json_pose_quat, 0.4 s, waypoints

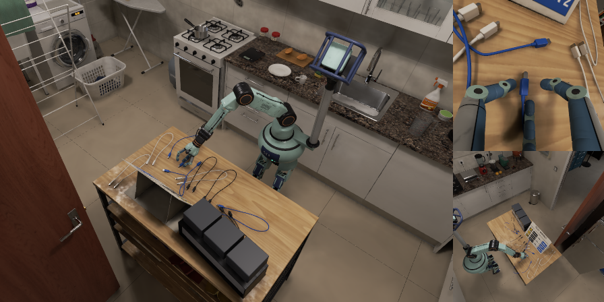R 542 -370 22, 58 -27 -77, -35 -93 6, 41, tips 0 -31 146, 27 16 147, -19 13 144. Base. Camera 1502 632 1574, -57 -40 -72, -62 78 6
{"arm": {"position": [0.542, -0.370, 0.022], "rotation": [0.088, 0.928, -0.160, 0.326], "gripper": 0.041, "thumb": [0.000, -0.031, 0.146], "index": [0.027, 0.016, 0.147], "middle": [-0.019, 0.013, 0.144]}, "base": [0.000, 0.000, 0.000]}

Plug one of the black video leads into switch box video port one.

{"arm": {"position": [0.540, -0.371, 0.050], "rotation": [0.087, 0.928, -0.162, 0.324], "gripper": 0.060, "thumb": [0.000, -0.032, 0.146], "index": [0.026, 0.016, 0.147], "middle": [-0.047, 0.021, 0.149]}}
